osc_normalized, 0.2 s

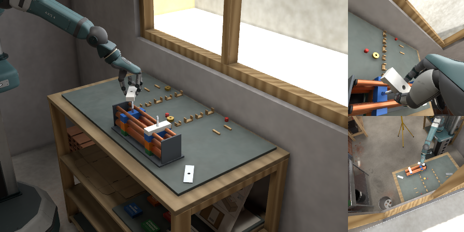R 571 486 192, 11 -8 -99, 60 80 0, 14, tips 15 26 124, 15 66 125, 7 45 63. Base. Camera 1824 -207 853, -72 51 -47, 58 81 -1

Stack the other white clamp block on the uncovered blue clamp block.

[0.008, -0.004, -0.035, -0.019, 0.007, 0.000, 1.00, 0.000, 0.000, 0.000, 0.000, 0.000, 0.000, 0.000, 0.000, 0.000, 0.000, 0.000, 0.000]
